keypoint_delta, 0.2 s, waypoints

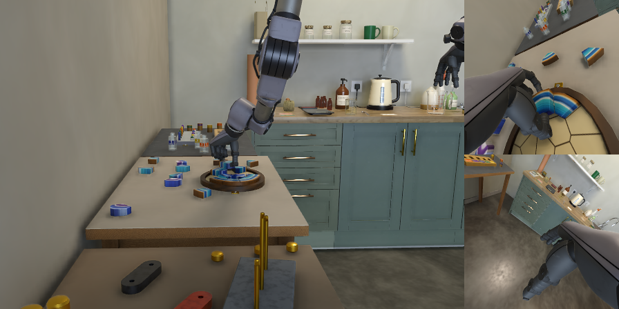R 748 73 1578, 0 100 0, -5 0 100, 96, tips 15 -12 123, 26 105 124, 5 106 125, -16 106 122, -40 102 103. L -18 345 1480, 0 100 0, 60 0 -80, 26, tips 14 -18 108, 23 -74 109, 5 -45 63, -12 -42 56, -28 -40 52. Base. Camera 375, 0 20 98, 100 0 0

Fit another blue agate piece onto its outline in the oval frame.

R500500500 L500506501491499511509499487t502491498i499508498m500500500r500499500l500499499 B500500500
